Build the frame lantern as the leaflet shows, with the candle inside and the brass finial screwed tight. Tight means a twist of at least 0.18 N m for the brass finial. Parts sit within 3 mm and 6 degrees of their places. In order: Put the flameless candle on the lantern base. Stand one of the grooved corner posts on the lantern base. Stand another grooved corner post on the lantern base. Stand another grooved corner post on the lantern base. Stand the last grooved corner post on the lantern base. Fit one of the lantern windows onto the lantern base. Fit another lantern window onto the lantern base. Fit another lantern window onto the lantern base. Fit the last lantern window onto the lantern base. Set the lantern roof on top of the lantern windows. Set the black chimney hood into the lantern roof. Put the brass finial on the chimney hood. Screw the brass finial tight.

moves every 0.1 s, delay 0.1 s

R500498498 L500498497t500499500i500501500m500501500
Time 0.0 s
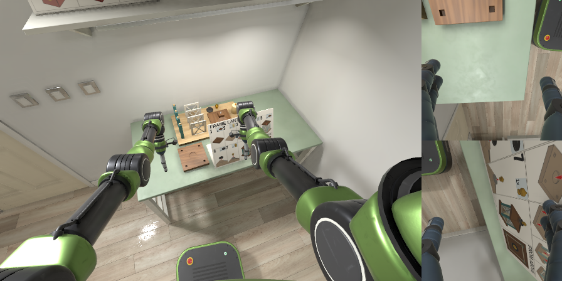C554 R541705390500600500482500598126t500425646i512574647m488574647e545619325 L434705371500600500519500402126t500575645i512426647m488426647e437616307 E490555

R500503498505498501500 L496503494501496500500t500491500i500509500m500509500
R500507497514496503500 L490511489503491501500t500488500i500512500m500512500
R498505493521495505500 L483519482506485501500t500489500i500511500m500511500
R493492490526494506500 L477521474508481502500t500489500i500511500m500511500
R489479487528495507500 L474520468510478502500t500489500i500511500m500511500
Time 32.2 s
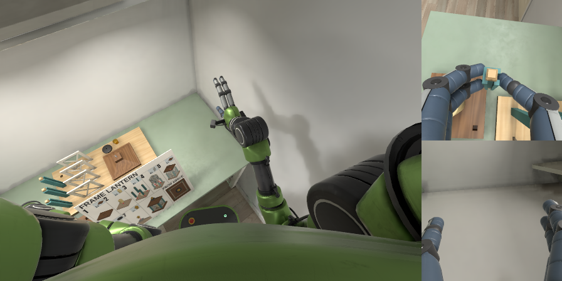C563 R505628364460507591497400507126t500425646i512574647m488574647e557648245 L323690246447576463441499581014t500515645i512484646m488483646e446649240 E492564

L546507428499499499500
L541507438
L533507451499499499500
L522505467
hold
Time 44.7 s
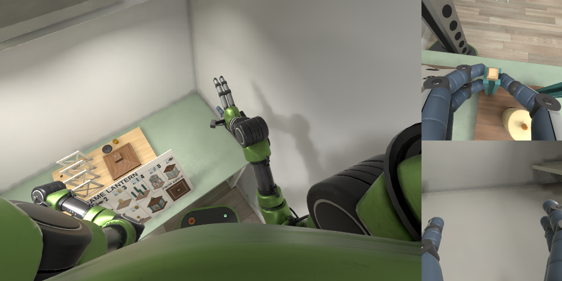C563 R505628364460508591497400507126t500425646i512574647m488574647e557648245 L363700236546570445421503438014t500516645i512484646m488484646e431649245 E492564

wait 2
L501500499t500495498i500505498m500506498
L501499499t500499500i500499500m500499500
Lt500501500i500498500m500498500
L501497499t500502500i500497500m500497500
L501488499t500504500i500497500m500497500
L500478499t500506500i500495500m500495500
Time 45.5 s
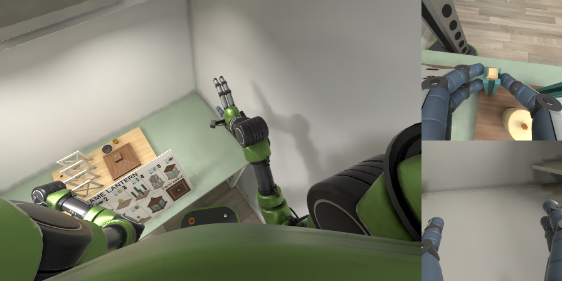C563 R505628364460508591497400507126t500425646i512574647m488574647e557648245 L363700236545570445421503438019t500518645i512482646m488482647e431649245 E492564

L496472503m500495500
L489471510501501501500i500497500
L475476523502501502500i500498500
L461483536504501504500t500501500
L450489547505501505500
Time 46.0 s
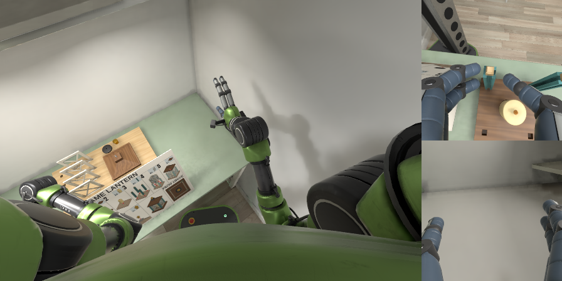C563 R505628364460507591497400507126t500425646i512574647m488574647e556648245 L358690240544572446421502439030t500524645i512477647m488477647e428648247 E492564

L443493553506502505500
L440494556506502506500
L440494557506502506500
L443494554506502506500
L447494550506502506500
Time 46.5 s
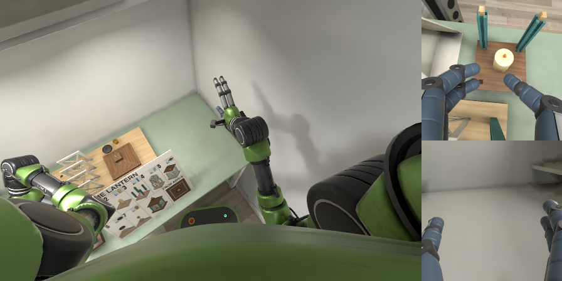C563 R505628364460508591497400507126t500425646i512574647m488574647e557648245 L336688261538578450420501441031t500524645i512477647m488477647e408641258 E492564

L458494540506501505500
L468495530505501504500
L482496518
hold
hold
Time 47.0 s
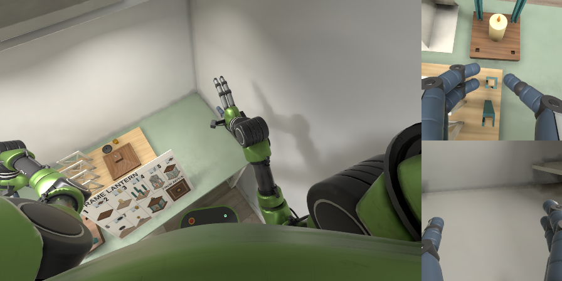C563 R505628363460508591497400507126t500425646i512574647m488574647e557648245 L321687275533582454419500442031t500524645i512477647m488477647e392630268 E492564

hold
hold
hold
L500508499
L500517499
L500526499
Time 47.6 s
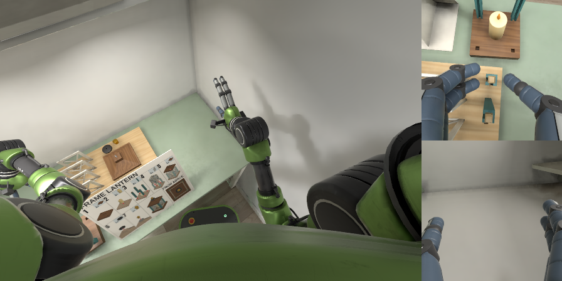C563 R505628364460508591497400507126t500425646i512574647m488574647e557648245 L320687275533583454418500442031t500524645i512477647m488477647e391629269 E492564

L501530499
L500529499
L501525499
L501516499
L501508499
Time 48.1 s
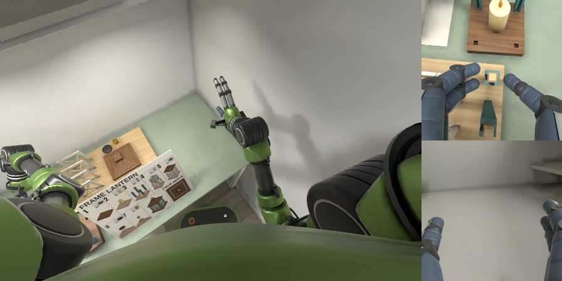C563 R505628364460508591497400507126t500425646i512574647m488574647e557648245 L320698275533583454419500442031t500524645i512477647m488477647e388626271 E492564

hold
hold
hold
Lt500496500i500504500m500504500
Li500505500m500505500
Lt500496500i500505500m500505500
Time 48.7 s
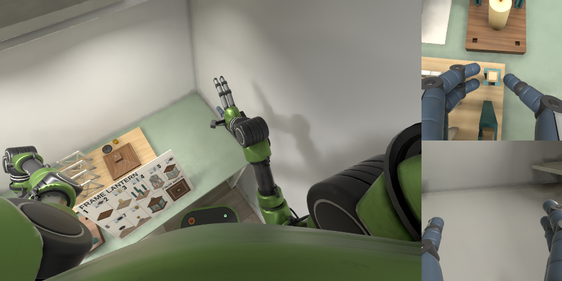C563 R505628364460508591497400507126t500425646i512574647m488574647e557648245 L320701275533583454419500442029t500524645i512477647m488477647e387625271 E492564

Lt500496500i500505500m500505500
Lt500496500i500505500m500505500
Lt500496500i500505500m500505500
Lt500500501i500501500m500501500
Lt500495498i500503498m500504498
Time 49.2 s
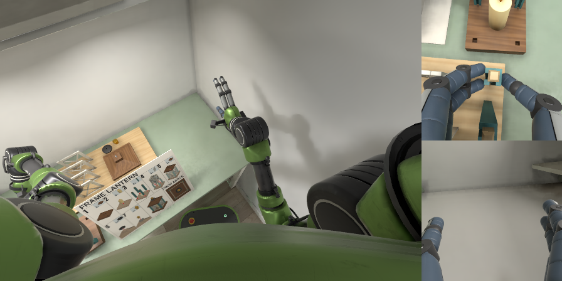C563 R505628364460508591497400507126t500425646i512574647m488574647e557648245 L320701275533583454419500442017t500518646i512484647m488484647e387625271 E492564

Lt500490496i500507497m500507497
Lt500487494i500510496m500509496
L501497499
L501487499m500510497
L501477499500498500500t500489496
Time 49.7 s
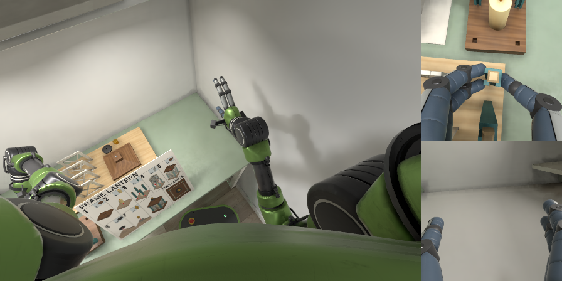C563 R505628364460508591497400507126t500425646i512574647m488574647e557648245 L320701275533583454419500442015t500517644i512484646m488484646e387625271 E492564

L502470496502490500500
L503470494503478500500
L503477490506463499500
L502485487508451499500
L500493484510443499500
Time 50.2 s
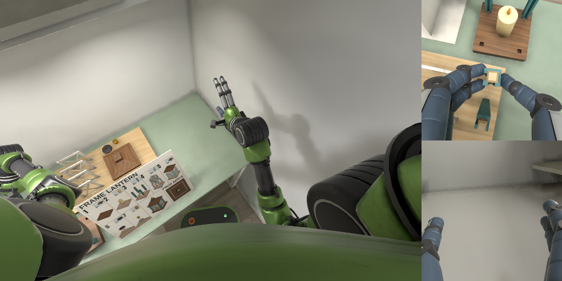C563 R505628363460508591497400507126t500425646i512574647m488574647e557648245 L320692274540584464431502428015t500516644i512484646m488484647e385625269 E492564

L498498483512439499500
L494501482513438499500
L491503482515438499500
L486506483515438500500
L483508485515438501500
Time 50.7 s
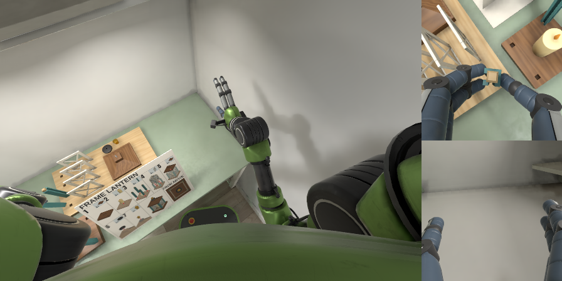C563 R505628364460508591497400507126t500425646i512574647m488574647e557648245 L319691270549585517503517402015t500516644i512484646m488484647e372614258 E492564

L479510487512438501500
L477510489510437499500
L477511491508437497500
L480511492506437494500
L486510491505438490500
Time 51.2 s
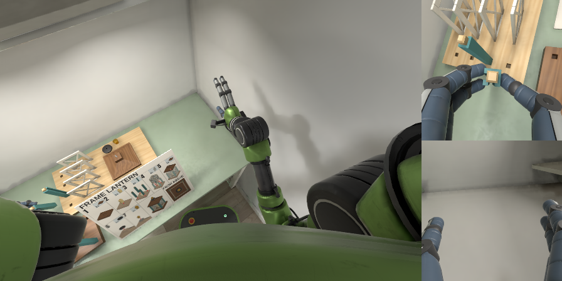C563 R505628364460508591497400507126t500425646i512574647m488574647e557648245 L310695266514579559574531441015t500516644i512484646m488484647e370616242 E492564

L493508488505438487500
L503505483505438485500
L513501479506439484500
L521496477506439484500
L527490476506439486500
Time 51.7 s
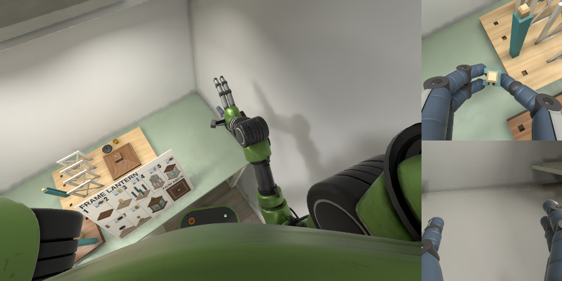C563 R505628364460508592497400507126t500425646i512574647m488574647e557648245 L306699261474577558596518520015t500516644i512484646m488484647e387631235 E492564

L529485477505438489500
L530481477504437491500m500511496
L528480479503436493500
L525481481502436495500
L521486483501436497500
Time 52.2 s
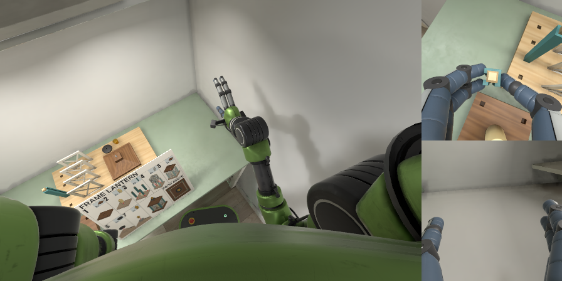C563 R505628364460507592497400507126t500425646i512574647m488574647e557648245 L315694252448581528550502586015t500516644i512484646m488485647e420647237 E492564

L517492484501437498500
L513499485501439499500
L509503487500443500500
L506504490500453501500
L503504494500464502500
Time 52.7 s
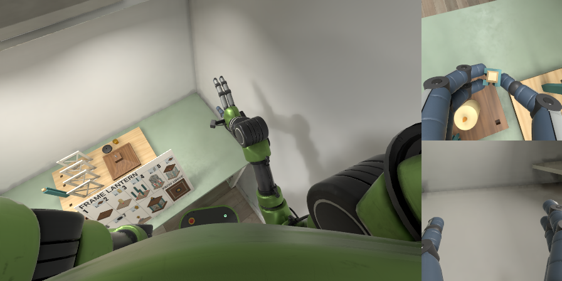C563 R505628364460508592497400507126t500425646i512574647m488574647e556648245 L321692244448584482469501595015t500516644i512484646m488485647e441649241 E492564

L501502496500478502500
L501501498
hold
hold
hold
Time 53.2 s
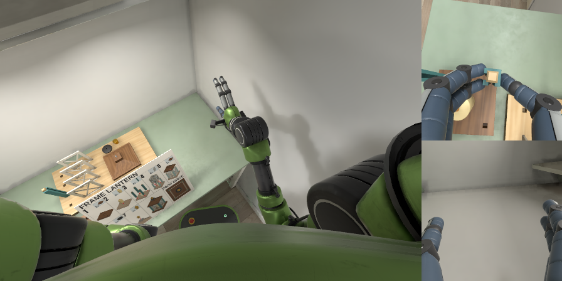C563 R505628364460508591497400507126t500425646i512574647m488574647e557648245 L322693242456583467440500580015t500516644i512484646m488485647e444649241 E492564

hold
L501505499499499500500
L501512499498498499500
L501516500
L501516500
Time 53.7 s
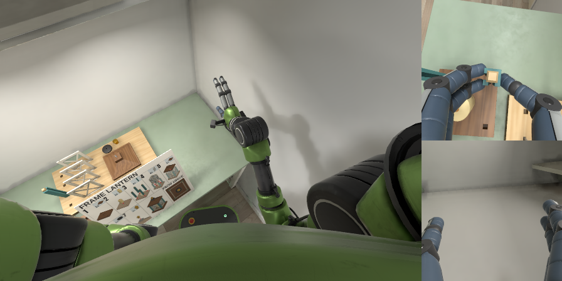C563 R505628364460508591497400507126t500425646i512574647m488574647e557648245 L322695242456583465439502579015t500516644i512484646m488485647e443649241 E492564

L501514499
L502513499
L502513499
hold
Lt500492498m500508497
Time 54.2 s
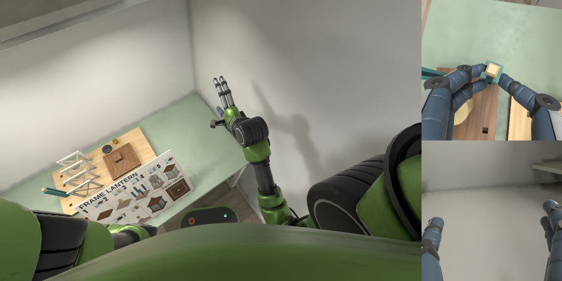C563 R504628364460507591497400507126t500425646i512574647m488574647e556648245 L322700242456583464438502579012t500515644i512485646m488486646e443649241 E492564

hold
hold
hold
L501499500500499500500
L502496500500497500500
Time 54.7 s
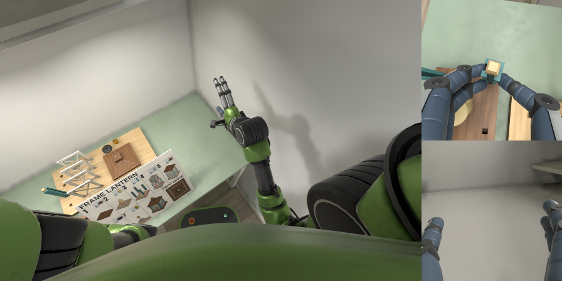C563 R505628364460508591497400507126t500425646i512574647m488574647e557648245 L322701242457583464439502579012t500515644i512485646m488487646e443649241 E492564

L502496501499492500500
L502496503498487501500
L502497503497485501500
L502498504497486501500
L502498502498490501500
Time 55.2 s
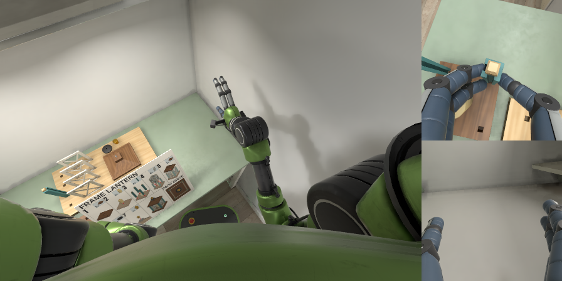C563 R505628364460508591497400507126t500425646i512574647m488574647e557648245 L323700243462582457429504570012t500515645i512485646m488487646e442649241 E492564

hold
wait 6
L501500499
hold
hold
L501503499
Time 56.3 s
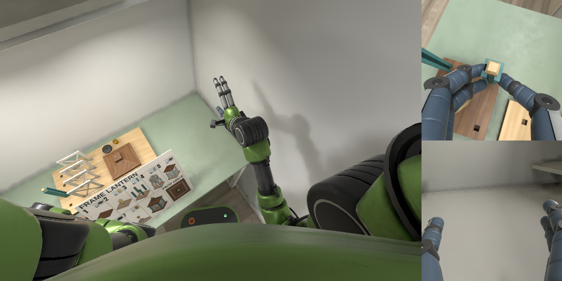C563 R505628364460508591497400507126t500425646i512574647m488574647e557648245 L323700243464581453424504565012t500515645i512485646m488487646e441649241 E492564

L501505499501501500500
L501508499
L501508499
L501509500
L501508500
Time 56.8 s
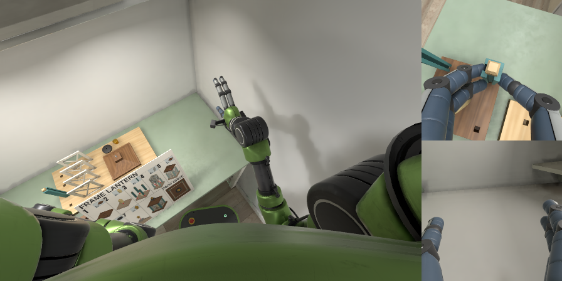C563 R505628364460508591497400507126t500425646i512574647m488574647e557648245 L323702243464581454425504566012t500515645i512485646m488487646e441649241 E492564

L501506500
L500503499
hold
hold
hold
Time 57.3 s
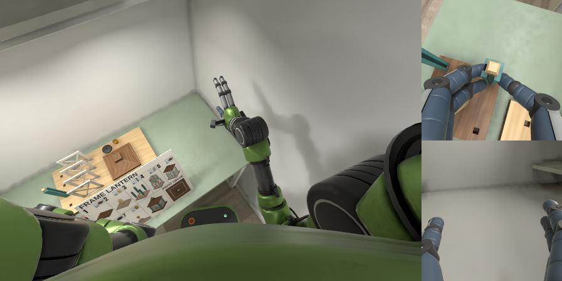C563 R504628364460507591497400507126t500425646i512574647m488574647e556648245 L323704244464581454425503566012t500515645i512485646m488487646e441649241 E492564

Lt500496498i500504499m500504498
L501501499t500501500i500501500m500501500
L501500499t500502500i500499500m500498500
L500498499t500503500i500497500m500497500
L500489499t500503500i500496500m500495500
L500479500t500507500i500492500m500491500
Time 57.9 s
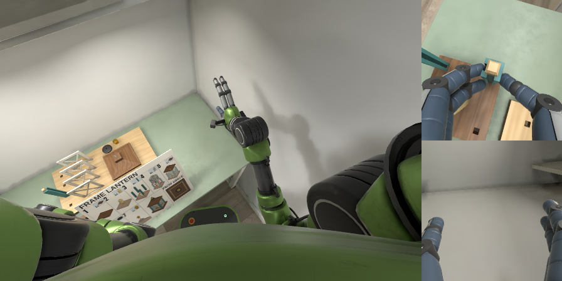C563 R505628364460508591497400507126t500425646i512574647m488574647e557648245 L323704243464581454425504566017t500518645i512483646m488485646e441649241 E492564

L501467500500501500500t500506501i500494500
L502460503500504500500t500505501m500494501
L502462513499516501500
L502469525498530502500i500499500
L499479537498546504500
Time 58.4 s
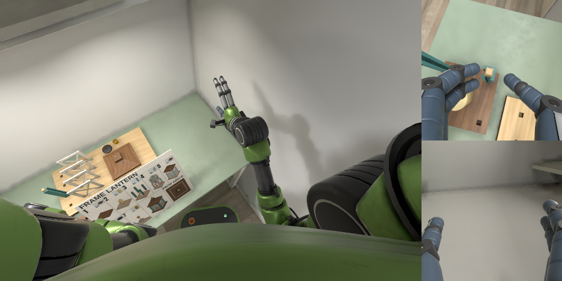C563 R505628364460507591497400507126t500425646i512574647m488574647e557648245 L323691246460581457431504572032t500525646i512476646m488476647e442649241 E492564

L494487544499557505500
L489492548500563507500
L485495550502567508500
L483497550504568508500
L482498550505568507500
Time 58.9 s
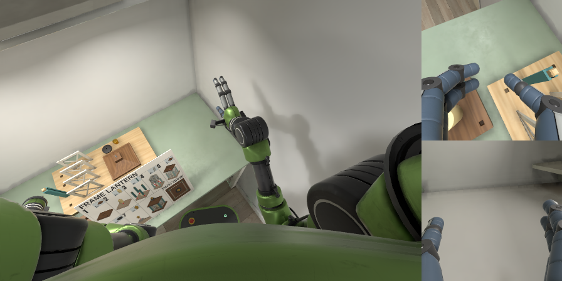C563 R505628364460507591497400507126t500425646i512574647m488574647e556648245 L319688264436577497500504600032t500525646i512476646m488476647e442649241 E492564

L483498548506565506500
L484498544506560505500
L487498535506549503500
L491498526504537501500
L496498515503522500500
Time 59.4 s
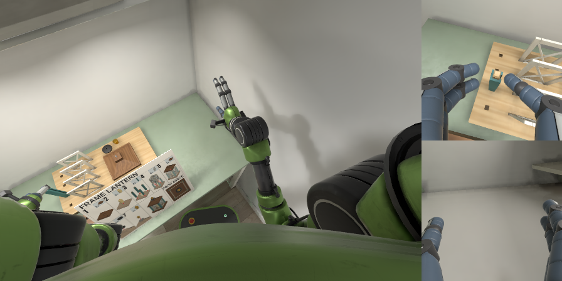C563 R505628364460508591497400507126t500425646i512574647m488574647e557648245 L313688283450570551572501569032t500525646i512476646m488476647e417646241 E492564

hold
L501498502
L501498500500502500500
hold
hold
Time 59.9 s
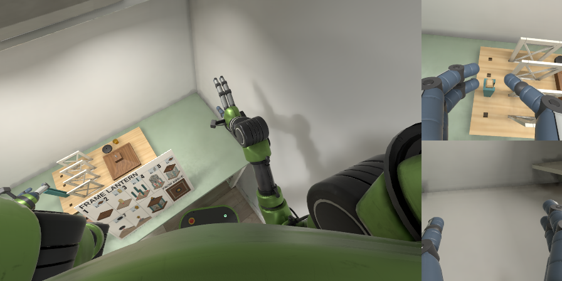C563 R505628364460508591497400507126t500425646i512574647m488574647e557648245 L312687286458569558581500558032t500525646i512476646m488476647e408643241 E492564

L500508499
L501517499
L501526498
L502530498
L501529498
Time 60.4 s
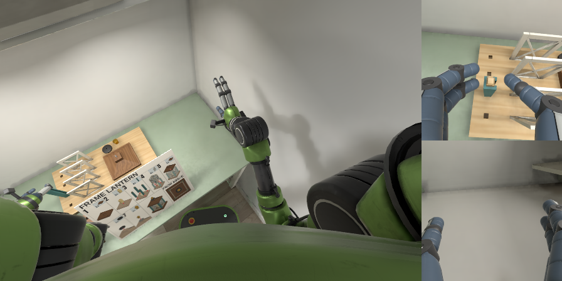C563 R505628364460508591497400507126t500425646i512574647m488574647e557648245 L312693286459570559582500558032t500525646i512476646m488476647e407642241 E492564

L501525498
L501516499
L501508499
hold
hold
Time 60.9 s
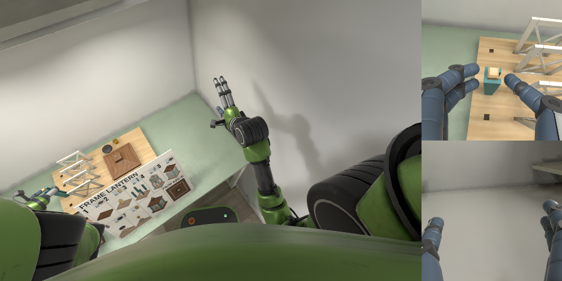C563 R505628364460508591497400507126t500425646i512574647m488574647e557648245 L312701286459570559582500558032t500525646i512476646m488476647e405642241 E492564

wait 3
Lt500495500i500504500m500505500
L501499499
Lt500495500i500504500m500506500
Lt500495500i500504500m500506500
Lt500495500i500504500m500505500
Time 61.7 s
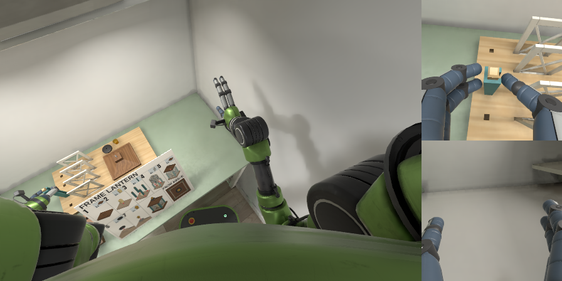C563 R505628364460508591497400507126t500425646i512574647m488574647e557648245 L312701286458570558582500558024t500521646i512479646m488481647e405642241 E492564

Lt500495500i500504500m500506500
Lt500500499i500504500m500501499
Lt500500499i500505500
Lt500496499i500501500m500504499
Lt500490497i500503498m500508498
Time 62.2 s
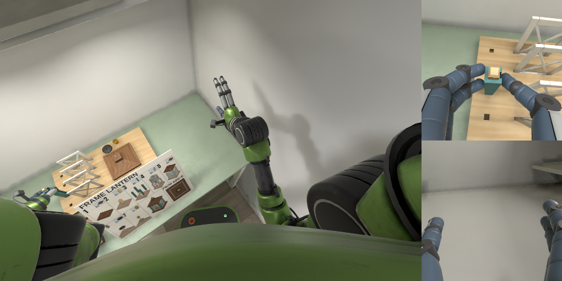C563 R505628364460508591497400507126t500425646i512574647m488574647e557648245 L312701286458570558582500558017t500519646i512484647m488484647e405642241 E492564

Lt500485495i500506497m500511497
Li500509497m500512496
L501492499t500487495i500509497
L501480499m500513496
L499472500498505505500
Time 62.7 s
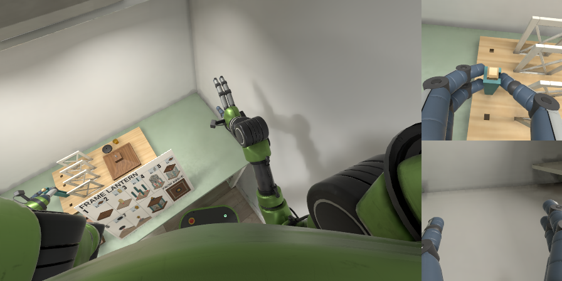C563 R505628364460508591497400507126t500425646i512574647m488574647e557648245 L312701286458570558582500558014t500516645i512484646m488484647e405642241 E492564

L497472501493514512500
L494479502489524521500
L492488501485533526500
L493494501484540528500
L496498499483544527500
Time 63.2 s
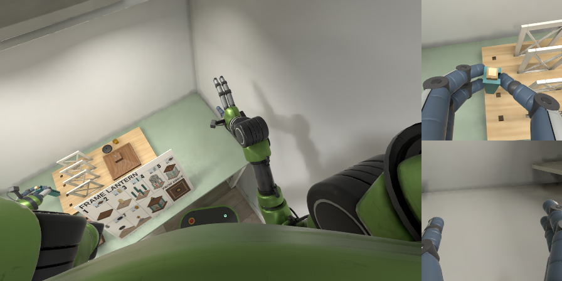C563 R505628364460508591497400507126t500425646i512574647m488574647e557648245 L310692286458568560590520539014t500516645i512484646m488485647e404641242 E492564

L499498497483547525500
L503498495483549522500
L506497492483550519500
L506497489482550517500
L509499487482551514500
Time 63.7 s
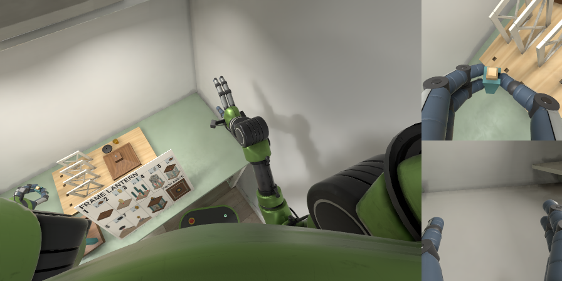C563 R505628364460508591497400507126t500425646i512574647m488574647e557648245 L310692285475571566581552474014t500516645i512484646m488485647e395637245 E492564

L511499484482552511500
L515500481481553507500
L520500479480553502500
L525500477479552498500
L530499475478551494500
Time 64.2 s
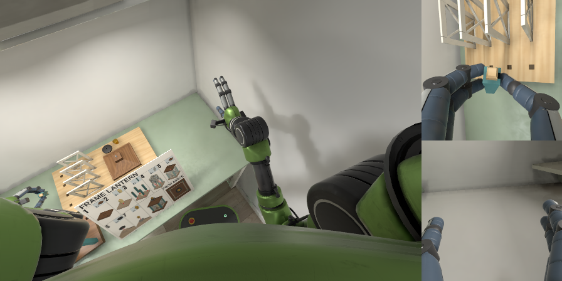C563 R505628364460508591497400507126t500425646i512574647m488574647e557648245 L315693279508585553534548419014t500516645i512484646m488485647e390633249 E492564

L535499475477550490500
L539498475476549487500
L542498476475548484500
L543499478474547483500
L541500480474546483500
